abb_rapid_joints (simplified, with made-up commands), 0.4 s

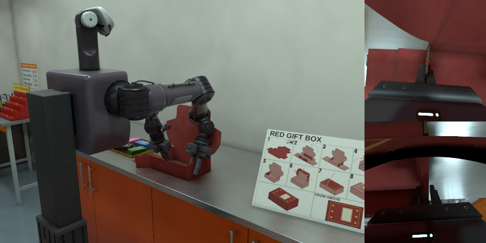R joints 92 4 -128 58 -77 43 136, 469 -99 36, -46 -2 -89, 6 -100 -1, 23. L joints 89 35 -116 99 -52 -26 151, 533 141 18, 40 0 -92, 1 -100 0, 3. Torso joints 835. Base. Camera -594 -1089 620, 69 68 -24, 70 -72 -2
T_ROB_R: MoveAbsJ [92.3,4.0,-128.5,58.5,-77.0,42.9,135.7], v10, fine, tool0;
T_ROB_R: g_MoveTo 23.0;
T_ROB_L: MoveAbsJ [88.6,35.1,-116.0,99.4,-52.0,-26.2,150.5], v10, fine, tool0;
T_ROB_L: g_MoveTo 2.6;
Set_torso [835.2];
Set_base [0.0,0.0,0.0];

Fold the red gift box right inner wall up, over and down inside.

T_ROB_R: MoveAbsJ [92.1,3.2,-129.3,57.2,-77.6,44.0,134.8], v20, fine, tool0;
T_ROB_R: g_MoveTo 0.0;
T_ROB_L: MoveAbsJ [87.2,34.7,-117.0,98.1,-50.4,-26.5,149.6], v30, fine, tool0;
T_ROB_L: g_MoveTo 0.2;
Set_torso [834.4];
Set_base [0.1,0.0,0.0];
